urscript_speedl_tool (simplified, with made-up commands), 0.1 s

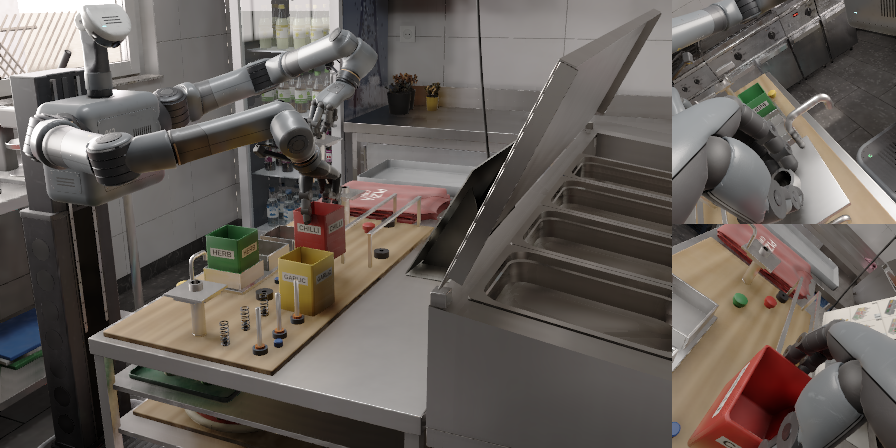R -45 482 1587, 3 100 2, 52 -3 85, 79, tips 17 -1 124, 28 95 125, 6 95 125, -13 42 57. L -48 374 1947, -20 98 8, 54 5 84, 15, tips 16 -32 123, 25 -61 124, 6 -65 124, -14 -42 56. Base. Camera 649, -1 31 95, 100 2 0

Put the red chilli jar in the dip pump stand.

right: speedl(in_tool([0.194, -0.010, -0.057, -0.11, -0.09, -0.11]), a=5)
right: rq_move(84)
right: set_thumb([0.000, 0.000, 0.000])
right: set_index([0.000, 0.000, 0.000])
right: set_middle([0.000, 0.000, 0.000])
right: set_ring([0.000, 0.000, 0.000])
left: speedl(in_tool([0.000, 0.000, 0.000, 0.00, 0.00, 0.00]), a=5)
left: rq_move(254)
left: set_thumb([0.000, 0.000, 0.000])
left: set_index([0.000, 0.000, 0.000])
left: set_middle([0.000, 0.000, 0.000])
left: set_ring([0.000, 0.000, 0.000])
set_base([0.000, 0.000, 0.00])
